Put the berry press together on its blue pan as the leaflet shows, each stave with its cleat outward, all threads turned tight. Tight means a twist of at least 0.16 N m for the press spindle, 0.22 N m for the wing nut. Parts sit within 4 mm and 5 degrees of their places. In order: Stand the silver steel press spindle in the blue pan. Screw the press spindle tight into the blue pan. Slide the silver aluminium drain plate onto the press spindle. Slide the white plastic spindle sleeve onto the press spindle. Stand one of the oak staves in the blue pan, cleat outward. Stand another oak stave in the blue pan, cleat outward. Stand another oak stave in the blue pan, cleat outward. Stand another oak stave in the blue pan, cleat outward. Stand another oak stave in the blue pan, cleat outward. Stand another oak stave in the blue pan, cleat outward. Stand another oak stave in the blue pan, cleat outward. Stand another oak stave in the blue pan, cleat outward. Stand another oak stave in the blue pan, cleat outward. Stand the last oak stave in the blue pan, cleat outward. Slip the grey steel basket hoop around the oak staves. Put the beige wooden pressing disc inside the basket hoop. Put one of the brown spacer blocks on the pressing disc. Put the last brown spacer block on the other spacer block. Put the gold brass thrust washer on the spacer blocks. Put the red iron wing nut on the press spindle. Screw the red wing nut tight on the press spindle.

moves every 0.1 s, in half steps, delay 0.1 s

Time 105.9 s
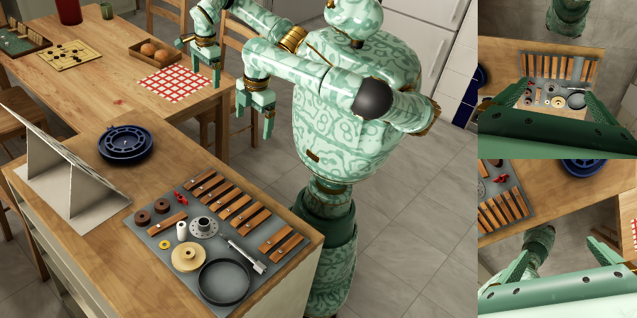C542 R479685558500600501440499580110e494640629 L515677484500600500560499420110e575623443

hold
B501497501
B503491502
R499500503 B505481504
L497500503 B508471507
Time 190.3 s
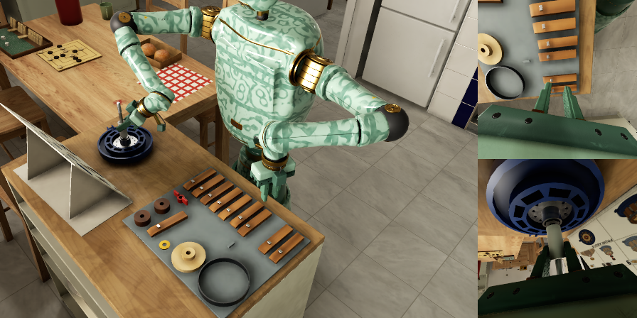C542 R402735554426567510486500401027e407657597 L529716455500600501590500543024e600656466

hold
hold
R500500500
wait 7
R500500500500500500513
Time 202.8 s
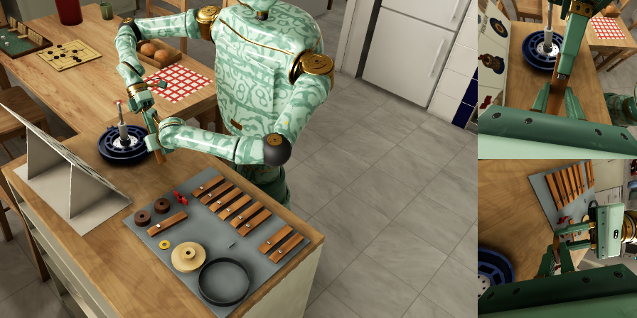C542 R438716525535571439539430441011e404677629 L440724519464571561586501550040e530683468

R484516518504508498500 L511482486499498498500
R474510516506518495500 L515482480498494496500
R469500509508530492500 L518486481499488494500
R466496507509534490500 L519498485500482489500
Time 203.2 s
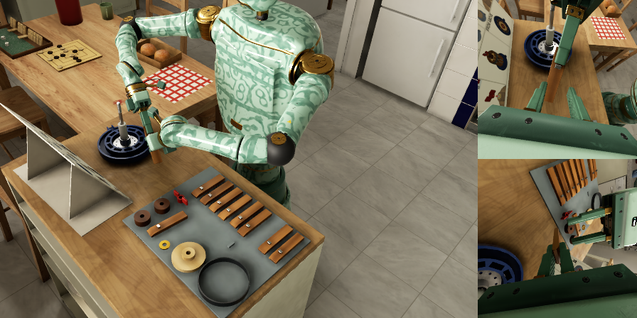C542 R434718527531572438531431435011e405677632 L442721516463572559585499553039e532681467

R464496507510536489500 L520508491499476487500
R464494507510536489500 L519514494499474487500
R464494507510536489500 L519514494499476487500
R464494507509536490500 L521514493499476487500
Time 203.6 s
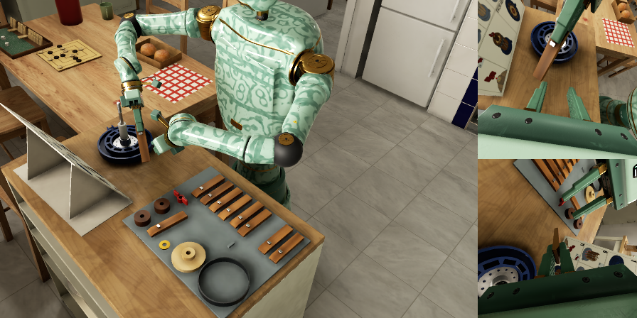C542 R427718528521575437507434425011e405675635 L446723514460575552574493567039e537679464

R465494509509536490500 L519514494496476486500
R466496508510536489500 L519514494496474486500
R466496508510536489500 L520514496498474486500
R466494508511536491500 L521514493499476487500
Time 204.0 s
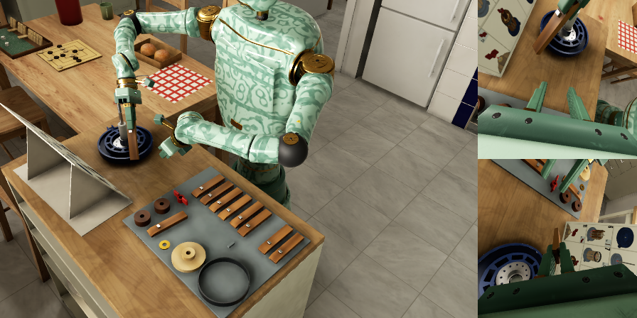C542 R419717530511578438482440422011e405672636 L450726513459580544560488579039e540678463

R465494509511536491500 L521514493499476487500
R465494509509536490500 L521514493499474487500
R465496509509536490500 L522514495498474486500
R468496512510534489500 L522514495498476486500
